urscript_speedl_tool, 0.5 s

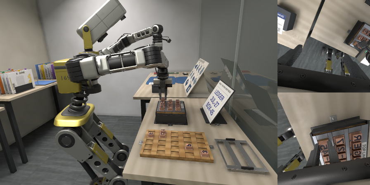R 134 324 958, 0 100 0, 98 0 -20, 21. L 132 116 1173, 0 100 0, 3 0 -100, 110. Base. Camera 1183, -2 28 96, 100 5 0

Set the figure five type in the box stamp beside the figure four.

speedl(in_tool([0.001, 0.000, 0.022, 0.00, 0.00, 0.00]), a=5) # right
rq_move(255) # right
speedl(in_tool([0.000, 0.000, 0.000, 0.00, 0.00, 0.00]), a=5) # left
rq_move(0) # left
set_base([0.000, 0.000, 0.000])
